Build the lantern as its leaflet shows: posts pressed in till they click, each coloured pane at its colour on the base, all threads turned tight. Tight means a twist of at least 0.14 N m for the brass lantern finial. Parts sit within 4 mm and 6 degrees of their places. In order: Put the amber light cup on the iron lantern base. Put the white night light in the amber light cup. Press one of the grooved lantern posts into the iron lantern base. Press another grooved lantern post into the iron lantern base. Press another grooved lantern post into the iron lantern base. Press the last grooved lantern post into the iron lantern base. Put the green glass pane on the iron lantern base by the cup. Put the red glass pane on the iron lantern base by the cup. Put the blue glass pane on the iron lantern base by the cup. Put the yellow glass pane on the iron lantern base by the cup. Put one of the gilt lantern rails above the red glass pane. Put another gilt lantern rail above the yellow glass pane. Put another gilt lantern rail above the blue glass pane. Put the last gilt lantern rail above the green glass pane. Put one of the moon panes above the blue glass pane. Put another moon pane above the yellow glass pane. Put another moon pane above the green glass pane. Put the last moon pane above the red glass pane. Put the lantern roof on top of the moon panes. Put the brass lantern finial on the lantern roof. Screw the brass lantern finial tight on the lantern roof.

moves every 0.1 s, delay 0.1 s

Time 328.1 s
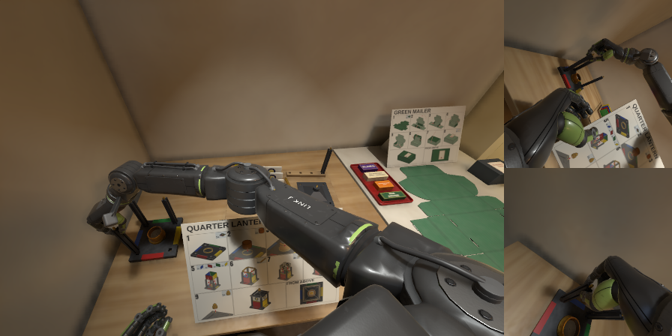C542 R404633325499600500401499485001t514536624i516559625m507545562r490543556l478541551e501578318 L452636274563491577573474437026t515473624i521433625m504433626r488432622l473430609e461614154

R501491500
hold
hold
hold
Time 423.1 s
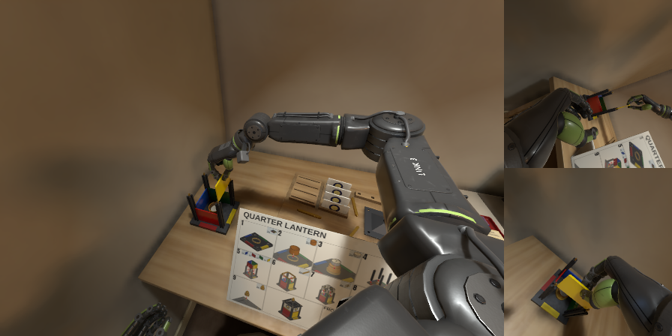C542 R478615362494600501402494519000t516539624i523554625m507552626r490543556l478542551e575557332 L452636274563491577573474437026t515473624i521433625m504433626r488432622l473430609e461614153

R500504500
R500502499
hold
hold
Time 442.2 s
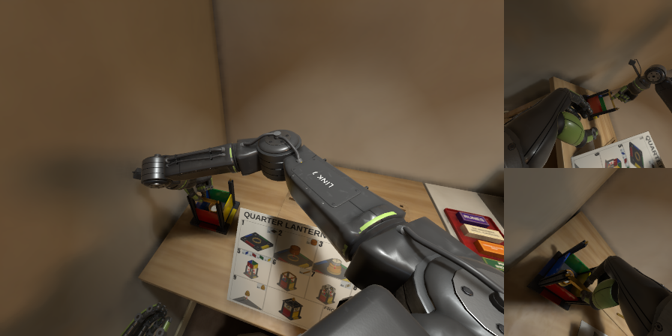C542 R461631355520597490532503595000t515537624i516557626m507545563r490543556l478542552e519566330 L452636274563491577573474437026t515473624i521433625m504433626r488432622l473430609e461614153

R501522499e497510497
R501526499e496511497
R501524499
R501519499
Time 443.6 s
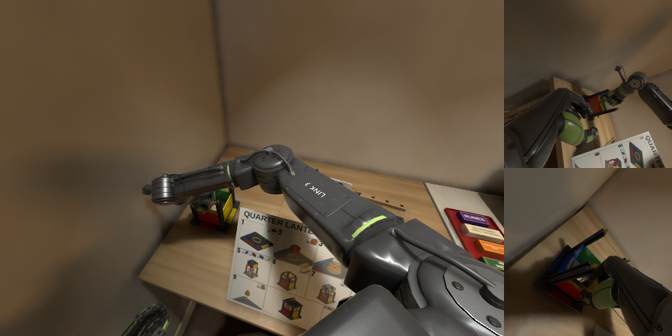C542 R461647355520598491532502595000t515537624i516558626m507545563r490543556l478542552e517574328 L452635274563491577573474437026t515473624i521433625m504433626r488432622l473430609e461614153

Rt500496500i499504500
Rt500494499i499506499m500500502r500499502l500499502
Rt500495500m500497504r500498504l501498503
Rt500497500i500502500m500499504r500499503l500499503
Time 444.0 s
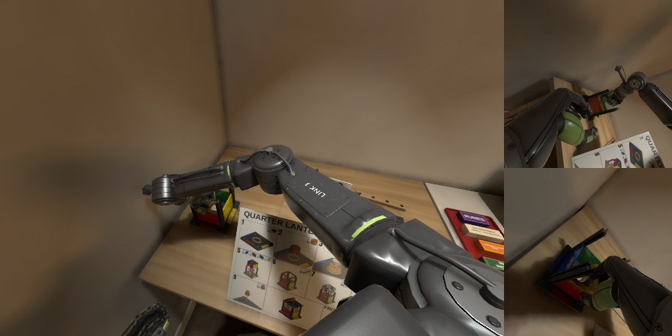C542 R461647355520598491532502595005t515533624i515561626m507545564r490543557l478541552e517574328 L452635274563491577573474437026t515473624i521433625m504433626r488432622l473430609e461614153

Rm500498505r500499507l501498503
R501495500m499500507r500499505l501498503
R501489500r500499505l501498503
R501481500m500501504l500500502
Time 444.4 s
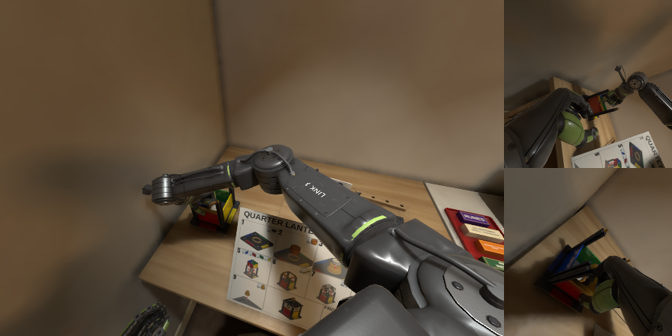C542 R461647355520598491532502595008t515530624i515564626m507543570r490541564l479539556e517574328 L452635274563491577573474437026t515473624i521433625m504433626r488432622l473430609e461614153

R500474499
R500468499l500501501
R501464499e502479504
R501464500l500500501e502479503
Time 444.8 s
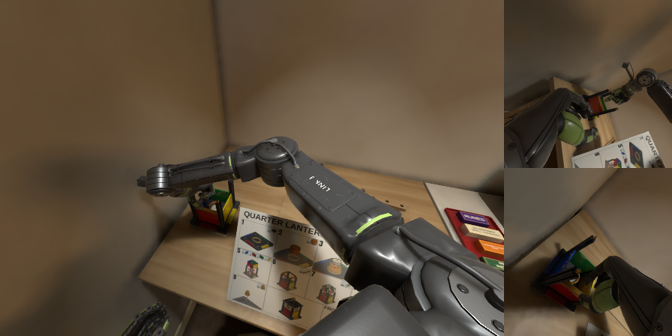C542 R461636355519598491532502595008t515530624i515563626m507543574r490540566l479539558e518569330 L452635274563491577573474437026t515473624i521433625m504433626r488432622l473430609e461614153

R501468500e502482503
R501476499e502487502 Le498502499
R502483499
R500487500
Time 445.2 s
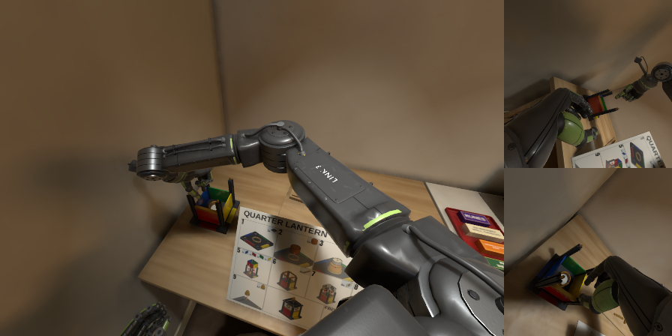C542 R461623355520598491532502595008t515530624i515563626m507544574r490540566l478539559e520561331 L452635274563491577573474437026t515473624i521433625m504433626r488432622l473430609e460614153

R501497499
hold
hold
B499499499
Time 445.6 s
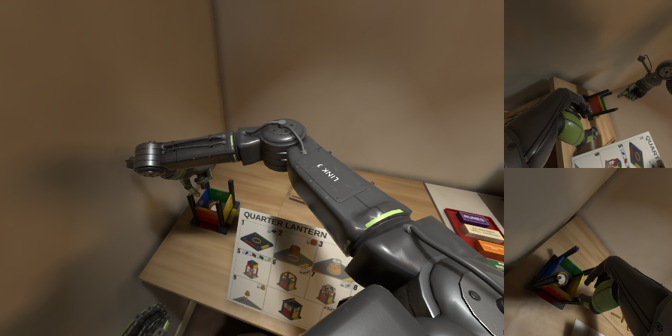C542 R461621355520598491532502595008t515530624i515563626m507544574r490540566l478539559e520560331 L452636274563491577573474437026t515473624i521433625m504433626r488432622l473430609e461614153

B494493491
B485482476
B475470461
B469463452
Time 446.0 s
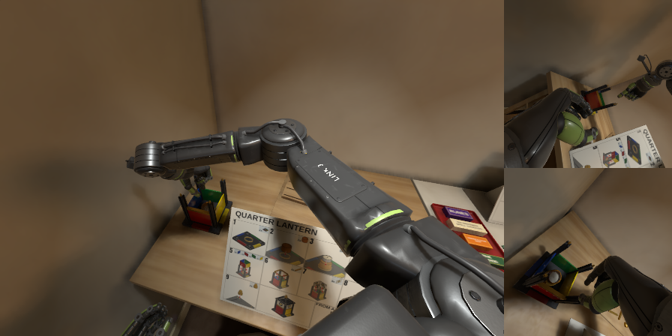C542 R463622354521597491532502595008t515530624i515563626m507544574r490540566l478539559e520560331 L454636274563491577573473437026t515473624i521433625m504433626r488432622l473430609e463614152

B467461449
B471465454
B478474465
B488487482
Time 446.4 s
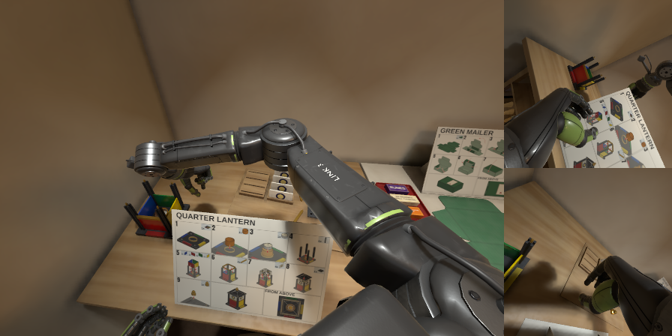C542 R460621355519598491532503595008t515530624i515563626m507544574r490540566l478539559e514560332 L451636274563492577573474437026t515473624i521433625m504433626r488432622l473430609e458614153

hold
hold
hold
hold
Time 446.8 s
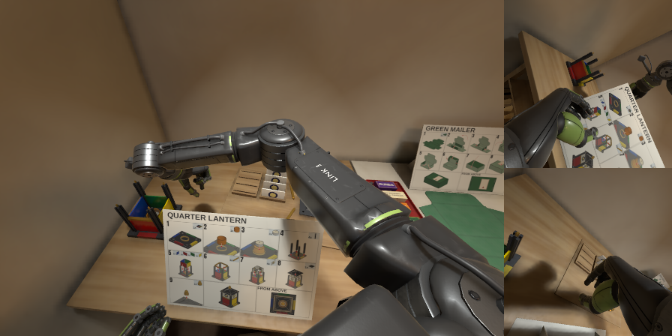C542 R461621354520598491532502595008t515530624i515563626m507544574r490540566l478539559e520560331 L452636274563491577573474437026t515473624i521433625m504433626r488432622l473430609e462614153

hold
hold
hold
hold
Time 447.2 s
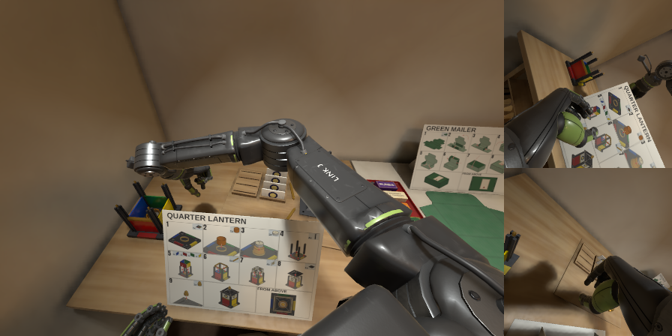C542 R461621355520598491532502595008t515530624i515563626m507544574r490540566l478539559e519560331 L452636274563491577573474437026t515473624i521433625m504433626r488432622l473430609e461614153

hold
hold
Rt500499500i500503500m499500501
Rt500489502i500514502m499501513
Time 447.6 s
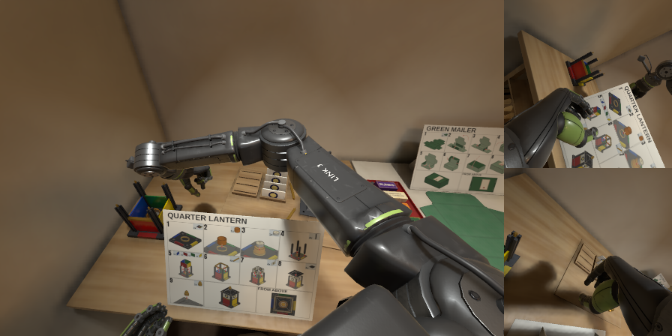C542 R461621355520598491532502595008t515530624i515563626m507544574r490540566l478539559e520560331 L452636274563491577573474437026t515473624i521433625m504433626r488432622l473430609e461614153

Rt500474502i503529502m498512534
Rt500465500i506531500m498542547
Rt501468497i505526497m499555537
Ri506516496m502550517
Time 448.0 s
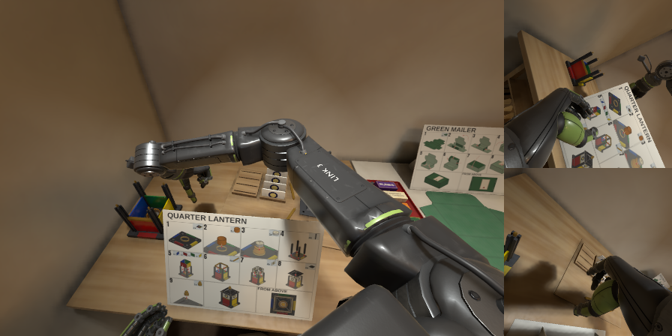C542 R461621355520598491532502595063t515502626i519593628m504566618r490540566l478539559e520560331 L452636274563491577573474437026t515473624i521433625m504433626r488432622l473430609e461614153

Rm502527502
Rt500497499m502512499
Rt499500500i501500500m501500500
R506501500500499501500t500512501i500489500m500488500
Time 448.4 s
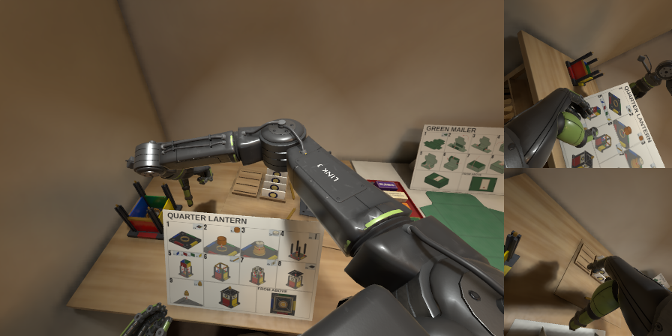C542 R461621355520598491532502595096t515488623i524604625m506605625r490540566l478539559e520560331 L452636274563491577573474437026t515473624i521433625m504433626r488432622l473430609e461614153

R513506500499498502500t500516501
R522511501498497503500i500490500m500488500
R529516502497496503500t500511500i500490500m500488500
R537520502496495504500t500514500i500488500m500488500
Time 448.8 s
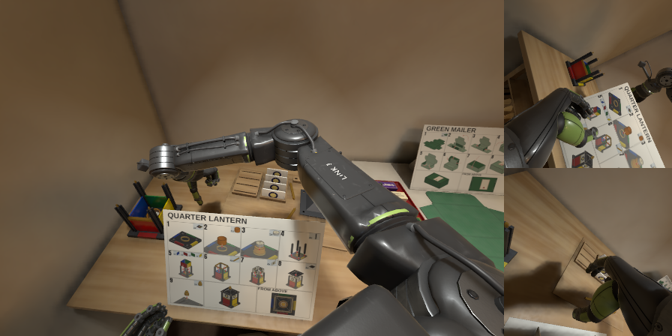C542 R468625355517598490528505596073t515503624i524592626m506591625r490540566l478539559e527562333 L452636274563491577573474437026t515473624i521433625m504433626r488432622l473430609e461614153

R543523502495494505500t500515500i500490500m500488500
R546525503495494506500t500512500i500490500m500488500e556507505
R547526503495494506500t500510500i500488500m500488500
R547526502494493506500t500509500i500488500m500488500
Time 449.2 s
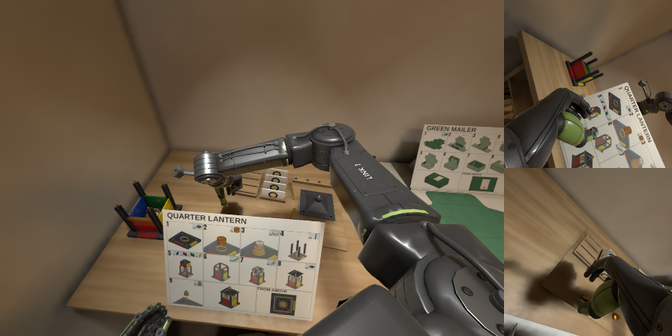C542 R486636356510598484519514597043t515519624i524578626m506576625r490540566l478539559e548566336 L452636274563491577573474437026t515473624i521433625m504433626r488432622l473430609e461614153

R546526502495493506500t500509500i500487500m500488500
R546526503495494506500t500510500i500487500m500488500
R544525503495494505500t500510500i500493500m500494500e548504485
R538524502496494504500t500504500i500493500m500494500e537502486
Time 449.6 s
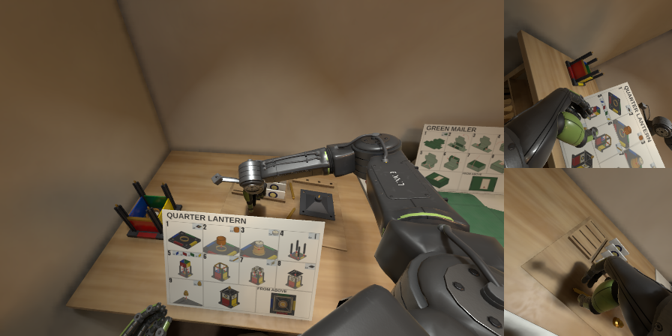C542 R506647356503597477508523597016t515530625i524562626m506561626r490540566l478539559e572570332 L452636274563491577573474437026t515473624i521433625m504433626r488432622l473430609e460614153

R531523501497495504500t500504500
R520520501498497503500t500502499i500497499m500498499
R509517501t500509498i499495498m500496498r500500499l501501499
R502511500t500502500i500500499m500499500r500500501l501500501
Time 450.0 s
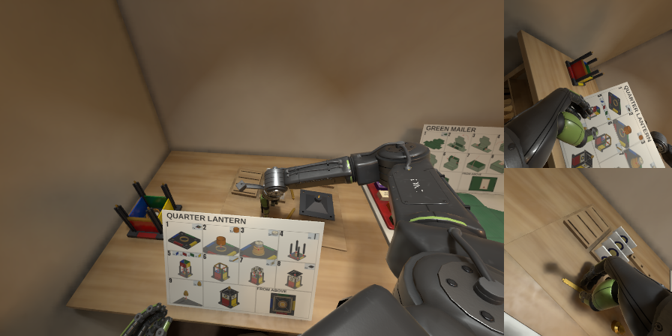C542 R517658357500596473500527596007t515535624i524557625m506557625r490540566l478539559e585572326 L452636274563491577573474437026t515473624i521433625m504433626r488432622l473430609e460614153

Rm500500501
R499500499i501502501r500500501l500500501
Rm500501500
hold
hold
